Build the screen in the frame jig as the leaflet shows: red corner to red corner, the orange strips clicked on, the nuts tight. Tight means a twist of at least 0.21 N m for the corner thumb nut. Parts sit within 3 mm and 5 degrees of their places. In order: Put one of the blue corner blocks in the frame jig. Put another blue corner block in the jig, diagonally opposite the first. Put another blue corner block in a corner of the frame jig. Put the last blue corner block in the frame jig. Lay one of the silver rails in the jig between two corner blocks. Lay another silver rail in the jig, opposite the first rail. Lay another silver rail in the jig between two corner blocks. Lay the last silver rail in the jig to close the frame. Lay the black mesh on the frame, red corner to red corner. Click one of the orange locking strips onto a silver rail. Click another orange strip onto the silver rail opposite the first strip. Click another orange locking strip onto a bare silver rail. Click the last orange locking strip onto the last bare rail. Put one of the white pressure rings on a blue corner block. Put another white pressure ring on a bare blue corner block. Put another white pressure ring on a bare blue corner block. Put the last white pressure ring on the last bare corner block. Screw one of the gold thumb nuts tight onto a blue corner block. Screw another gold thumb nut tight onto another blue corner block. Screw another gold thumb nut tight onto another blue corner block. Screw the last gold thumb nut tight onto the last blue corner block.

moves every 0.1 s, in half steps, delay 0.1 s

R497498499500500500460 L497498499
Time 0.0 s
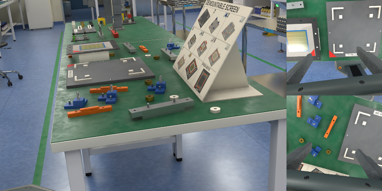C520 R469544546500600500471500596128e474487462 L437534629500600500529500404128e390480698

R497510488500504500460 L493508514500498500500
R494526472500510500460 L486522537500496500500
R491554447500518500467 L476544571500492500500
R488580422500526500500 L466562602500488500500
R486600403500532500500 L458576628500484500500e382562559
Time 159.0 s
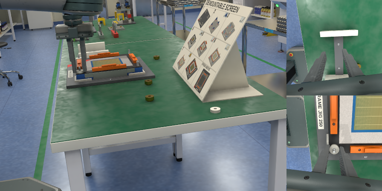C520 R432588568500600500600500502027e455515487 L421569695500600500596500528046e343503731

hold
R497498499500500500520
hold
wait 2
R499486498
R499462498
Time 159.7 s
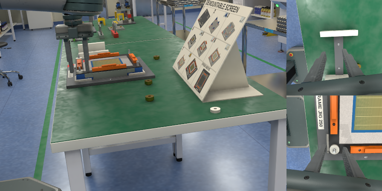C520 R431588568500600500600500502047e456515487 L421569695500600500596500528046e343503731

R499442498
R498434496
R498446496
R496466497
hold
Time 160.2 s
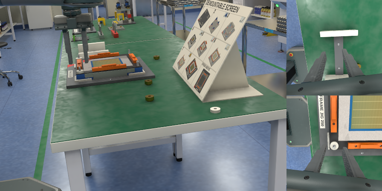C520 R431578568500600500600500502047e456508487 L421569695500600500596500528046e343503731

hold
hold
R499498498
B501500500
B507502500
B518506500
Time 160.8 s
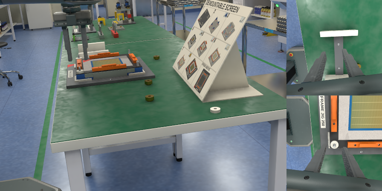C520 R431576568500600500600500502047e456508487 L421569695500600500596500528046e344503731

B531511500
B542514500
B548516500
B550516501
B548516501
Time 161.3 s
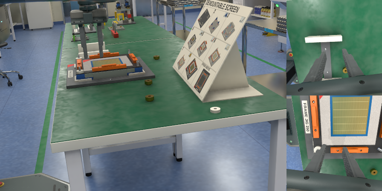C520 R450577578500600500600501502047e477508498 L440570706500600500596500528046e364503743

B542514500
B532510500
B520506500
hold
hold
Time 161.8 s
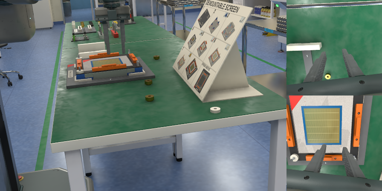C520 R466577587499600500600501503047e491508505 L455570714500600500596501528046e377503750

hold
hold
hold
hold
hold
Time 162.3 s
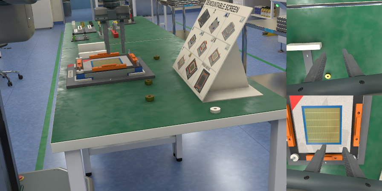C520 R466577587500600500600500503047e490508505 L455569714500600500596500529046e377503750

hold
hold
hold
hold
R511498477500502500505
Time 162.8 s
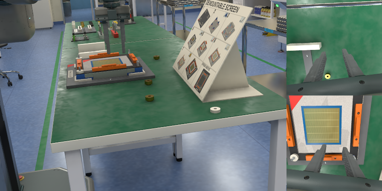C520 R466576587500600500600500503047e490508505 L455569714500600500596500528046e377503750

R524498451
R544498415500506500500
R560500388500508500500
R572500370500508500500
R576500361500508500500e437494351
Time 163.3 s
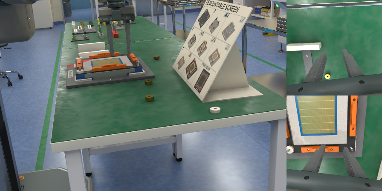C520 R473577574500600500600500500052e485508487 L455569714500600500596500528046e377503750

R579498357500510500500e430490358
R579498357499510498500
R579498357499510498500
R578498355499510498500
R580500355500510500500
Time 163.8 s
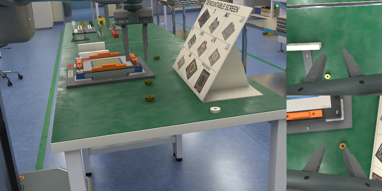C520 R489577546500600500600500493052e470507460 L455569714500600500596500529046e377503750

R580500355500510500500e430494420
R580500355499510498500
R581498356499510498500
R582500358499508498500
R585498361497508499500
